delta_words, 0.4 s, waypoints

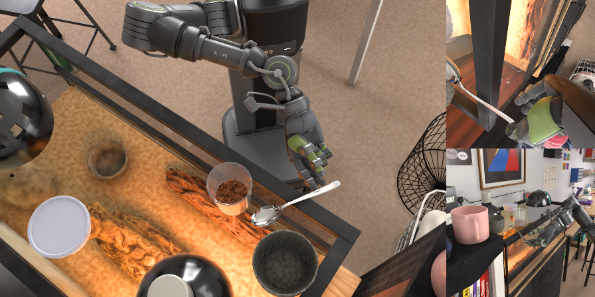R 105 857 300, 45 -13 -88, -5 98 -17, 29, tips 16 28 113, 26 76 114, 7 72 114, -12 46 63, -25 44 58. Camera 2149, -8 92 39, 100 9 0

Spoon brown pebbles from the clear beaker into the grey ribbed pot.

R right 13 up 3 near 21 ccw 1 tipleft 1 close 1t500501500i500499500m500499500r500500500l500500500
